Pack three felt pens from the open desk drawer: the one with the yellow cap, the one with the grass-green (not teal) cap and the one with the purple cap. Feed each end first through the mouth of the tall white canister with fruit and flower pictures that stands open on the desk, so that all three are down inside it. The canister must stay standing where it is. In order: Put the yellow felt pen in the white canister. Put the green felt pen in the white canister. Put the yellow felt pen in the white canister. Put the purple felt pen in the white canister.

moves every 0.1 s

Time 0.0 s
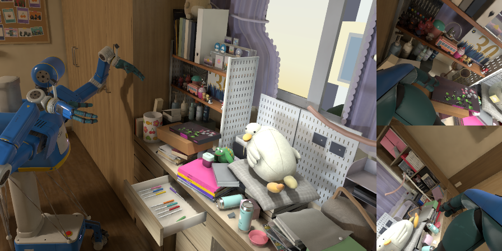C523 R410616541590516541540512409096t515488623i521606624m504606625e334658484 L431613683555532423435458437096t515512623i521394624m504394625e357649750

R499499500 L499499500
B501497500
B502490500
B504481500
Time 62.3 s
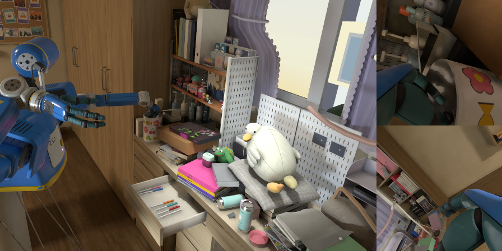C523 R441578448589517542540512409096t515488623i521606624m504606625e366620391 L453690718475589538426507433008t515470625i515437625m507456574e366648660

L498456498t500506500i500494500
L494449494t500514500i500486500
L488449488
L479456478
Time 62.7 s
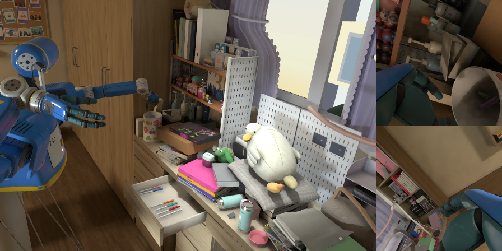C523 R441579448589517542540512409096t515488623i521606624m504606625e366620391 L450669714475589538426508434026t515482625i515424625m507456574e363639662

L470466469
L465476464
L465484463t500501500
L467489465
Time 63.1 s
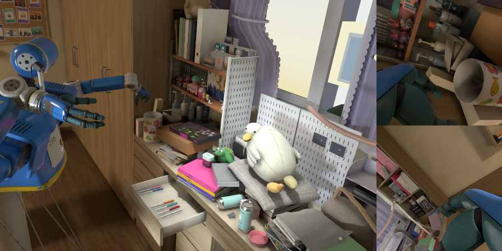C523 R441578448589516542540512409096t515488623i521606624m504606625e366620391 L436660700476589538425508434029t515484625i515423625m507456574e349633663

L470491469
L474491474
L476492477
L481494482
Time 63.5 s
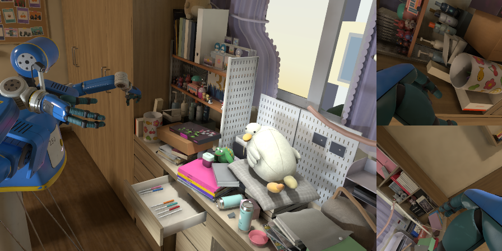C523 R441578448589517542540512409096t515488623i521606624m504606625e366620391 L425657689476589538425508434029t515484625i515423625m507456574e339638661

L485495486
L491496492
hold
L499499499
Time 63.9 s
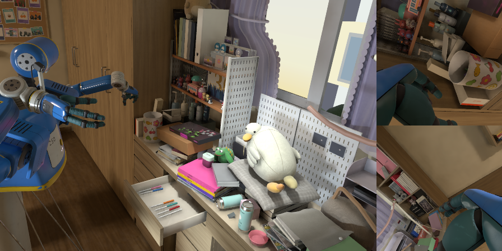C523 R441578448589517542540512409096t515488623i521606624m504606625e366620391 L422656686475589538426507433029t515484625i515423625m507456574e337640660

hold
hold
hold
hold
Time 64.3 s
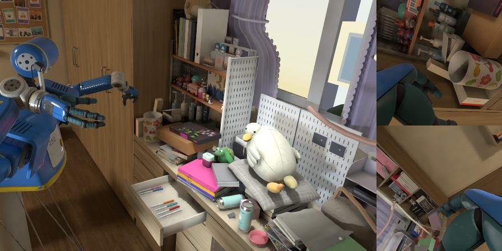C523 R441578448589517542540512409096t515488623i521606624m504606625e366620391 L422656686475589537426507433029t515484625i515423625m507456574e337640660

hold
hold
